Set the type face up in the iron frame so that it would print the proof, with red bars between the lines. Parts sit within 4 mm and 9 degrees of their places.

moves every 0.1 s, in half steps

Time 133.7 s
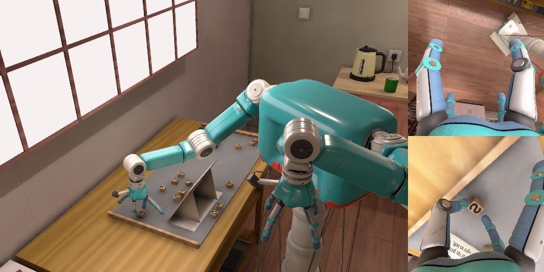C530 R431749544500600500535500594033t500477623i596500608m500523623r402500606e492695582 L546642409500600501445500583126t500573623i573500623m500427623r427500623e612618403

R502510499
R501504502
R501502502
hold
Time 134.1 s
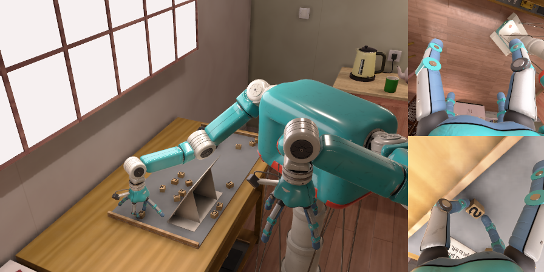C530 R431751544500600500535500594033t500477623i596500608m500523623r402500606e493695582 L546642409500600501445500583126t500573623i573500623m500427623r427500623e612618403

hold
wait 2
Rt500505500m500494500
hold
hold
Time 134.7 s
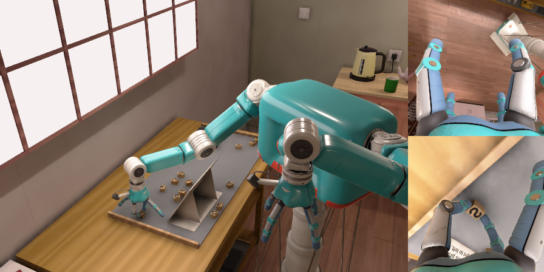C530 R431751544500600500535500594025t500481623i596500608m500519624r402500606e493695582 L546642409500600501445500583126t500573623i573500623m500427623r427500623e612618403

hold
Rt500502499m500495499
Rt500503499m500493498
Rt500504499m500492498
Rt500505498m500492497
Rt500506498m500491497
Rt500507497m500491495
hold
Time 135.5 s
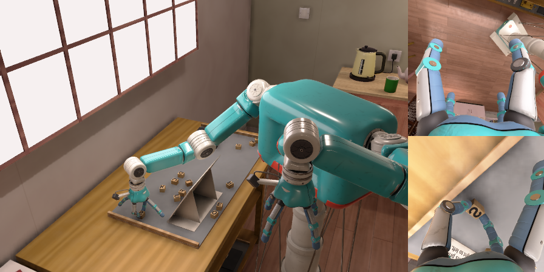C530 R431751544500600500535500594022t500481624i596500608m500517624r402500606e493695582 L546642409500600501445500583126t500573623i573500623m500427623r427500623e612618403

hold
R503486501
R503478501
R502476504500498500500
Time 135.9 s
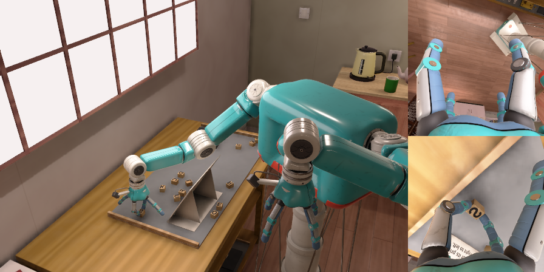C530 R431748544500600500535500594022t500481623i596500608m500517623r402500606e493695582 L546642409500600501445500583126t500573623i573500623m500427623r427500623e612618403

R503476512500492500500
R513478538501470502500
R524482569503448505500
R534482595503428507500
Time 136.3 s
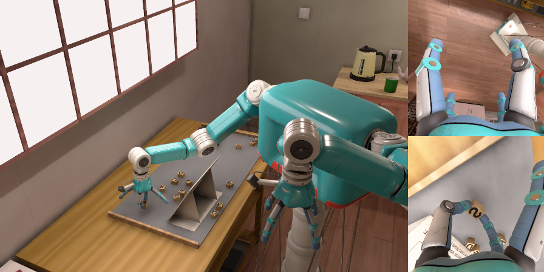C530 R434744554497600501507499600022t500481623i596500608m500517623r402500606e495699591 L546642409500600501445500583126t500573623i573500623m500427623r427500623e612618403

R543478610505416506500
R553476617507420506500
R558476614506434504500e545496632
R565476613504448503500
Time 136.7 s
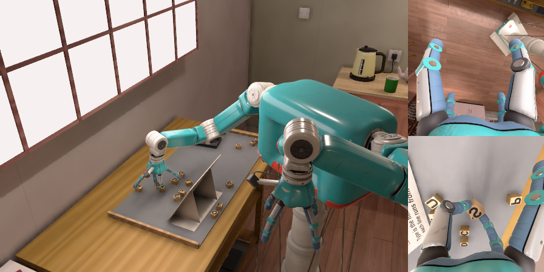C530 R446740579492600503453494588022t500481623i596500608m500517623r402500606e503701620 L546642409500600501445500583126t500573623i573500623m500427623r427500623e612618403

R570474611503460501500
R572474610504464500500
R572476610504466500500
R572478610504466500500
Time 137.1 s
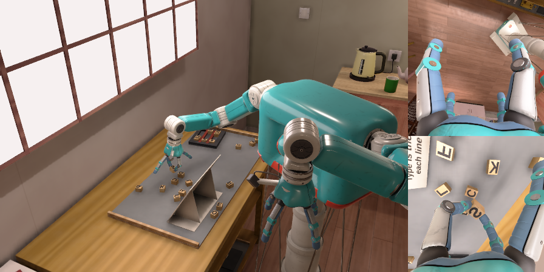C530 R462735603490599503431491572022t500481623i596500608m500517623r402500606e519696645 L546642409500600501445500583126t500573623i573500623m500427623r427500623e612618403

R573478612504466500500
R571480612504466500500
R571484612504468500500
R567496614504474500500
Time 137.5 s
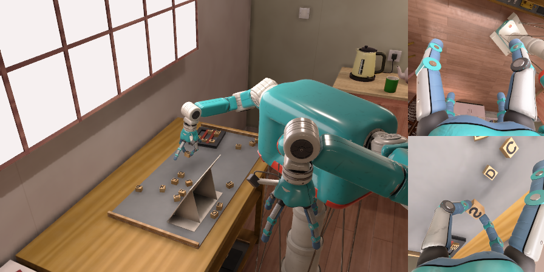C530 R475731625489599503417489554022t500481623i596500608m500517623r402500606e542684663 L546642409500600501445500583126t500573623i573500623m500427623r427500623e612618403

R562506617504482498500
R557514621502486499500
R556520622502488499500
R556520619503490501500
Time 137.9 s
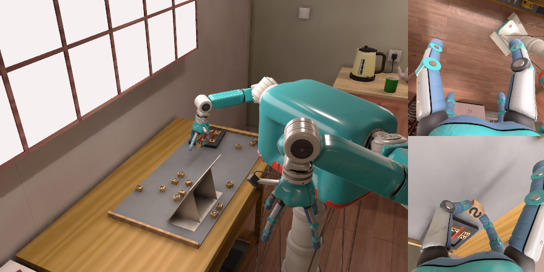C530 R489735654489599503410489543022t500481623i596500608m500517623r402500606e564676669 L546642409500600501445500583126t500573623i573500623m500427623r427500623e612618403

R556520619503490501500e574494492
R554520618503488501500e562522477
R553520617504488500500e547534473
R548516597504490498500e529528477
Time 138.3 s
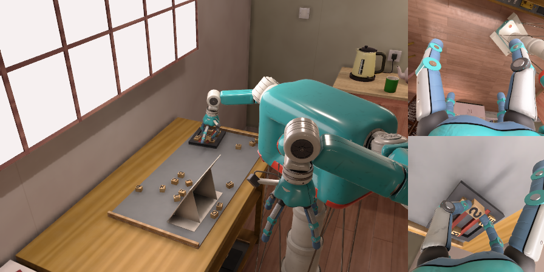C530 R501740680488599504407488535022t500481623i596500608m500517623r402500606e578678665 L546642409500600501445500583126t500573623i573500623m500427623r427500623e612618403

R536512571502492499500e516512488
R520508542
R508504516
R502500504
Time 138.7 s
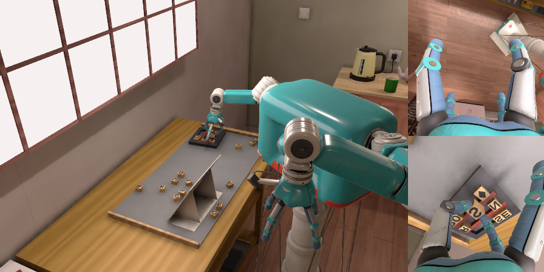C530 R505742688488599504406488532022t500481623i596500608m500517623r402500606e580680663 L546642409500600501445500583126t500573623i573500623m500427623r427500623e612618403

hold
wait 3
R499498498
hold
R499498498
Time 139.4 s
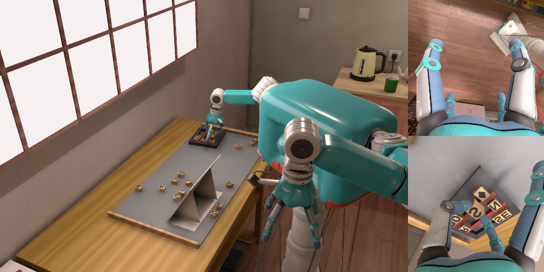C530 R505742687488599504406488532022t500481623i596500608m500517623r402500606e580680663 L546642409500600501445500583126t500573623i573500623m500427623r427500623e612618403

hold
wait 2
R500500500499498498500
R503504501498498496500
R503504501497498495500
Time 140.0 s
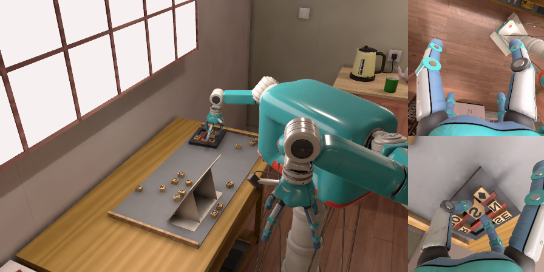C530 R505742687490599503406489532022t500481623i596500608m500517623r402500606e579680664 L546642409500600501445500583126t500573623i573500623m500427623r427500623e612618403

R501504502
R500510500499498498500
R502516499
R501514502
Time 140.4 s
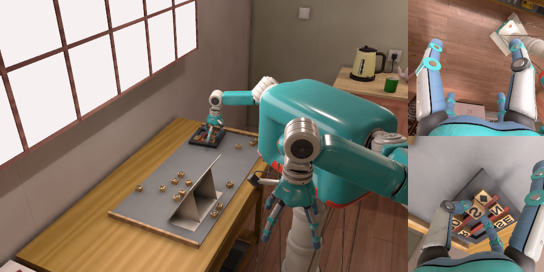C530 R505745687492600502405491530022t500481623i596500608m500517623r402500606e578680664 L546642409500600501445500583126t500573623i573500623m500427623r427500623e612618403

R501510502
R502506499
R504502498
R502502499498500496500
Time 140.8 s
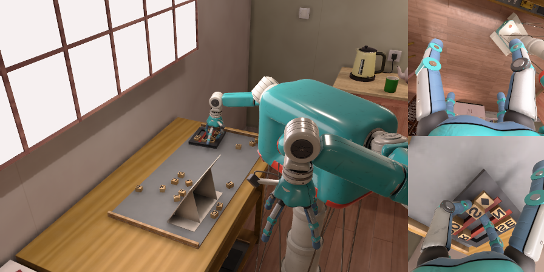C530 R505747687492600502405491530022t500481623i596500608m500517623r402500606e578681663 L546642409500600501445500583126t500573623i573500623m500427623r427500623e612618403

R500504500498500492500
R496506500497500488500
R495506498496500486500
R496504497497500488500
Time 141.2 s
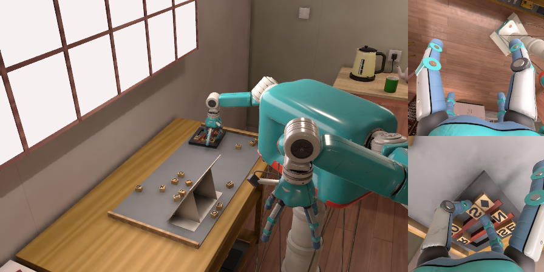C530 R505748687500600500405500530022t500482623i596500608m500517623r402500606e573681665 L546642409500600501445500583126t500573623i573500623m500427623r427500623e612618403

R497502499497500493500
R497498499498500496500
hold
hold
